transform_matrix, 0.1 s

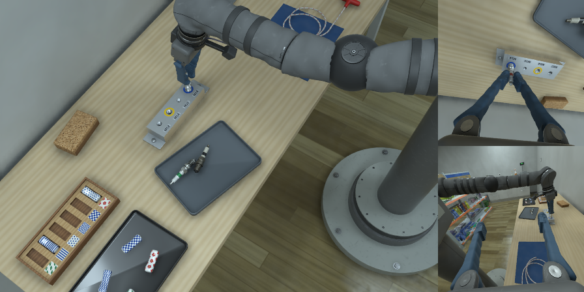R 351 -241 309, 35 92 -16, 93 -36 -4, 124. L 733 -14 91, 19 -7 -98, 49 87 3, 8. Camera 589 689 990, 6 -49 -87, -100 -2 -5
right matrix: 0.094 0.930 0.354 0.351 0.133 -0.364 0.922 -0.241 0.987 -0.040 -0.158 0.309; gripper: 0.124
left matrix: -0.848 0.494 0.194 0.733 0.490 0.869 -0.073 -0.014 -0.205 0.033 -0.978 0.091; gripper: 0.008

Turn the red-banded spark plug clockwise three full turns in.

left matrix: -0.790 0.582 0.193 0.733 0.580 0.811 -0.071 -0.014 -0.198 0.056 -0.979 0.091; gripper: 0.000
